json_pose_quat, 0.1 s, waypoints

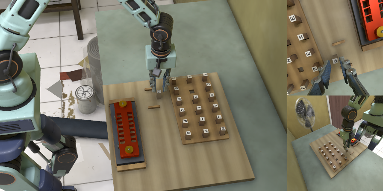R 506 59 93, 1 3 -100, -100 5 -1, 26. Base. Camera 324 -823 1162, 9 62 -78, 99 -15 0
{"arm": {"position": [0.506, 0.059, 0.093], "rotation": [0.012, -0.688, 0.726, 0.008], "gripper": 0.026}, "base": [0.000, 0.000, 0.000]}

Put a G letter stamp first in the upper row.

{"arm": {"position": [0.506, 0.059, 0.090], "rotation": [0.002, -0.688, 0.726, 0.001]}}
